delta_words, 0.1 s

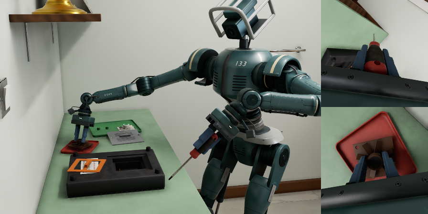R -410 611 1735, -17 94 -31, -89 -1 46, 34. L 122 398 1053, -70 70 -12, -54 -63 -55, 31. Base. Camera 659, 0 25 97, 100 1 0

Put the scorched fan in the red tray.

R down 4 tipaway 0 close 34 L right 0 tipaway 0 close 31
